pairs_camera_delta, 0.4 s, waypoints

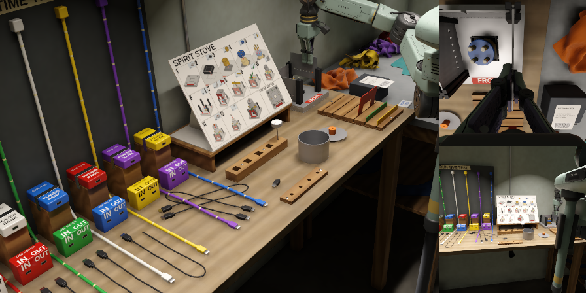R 340 -334 1965, 7 87 49, 66 -41 63, 1. Base. Camera 1703, -8 -87 -49

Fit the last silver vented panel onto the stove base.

position x=+3 y=+35 z=+20 rotation rx=+0.0 ry=-0.1 rz=+0.2 grip=-1 | base forward=+0 left=+0 turn_left=+0.0
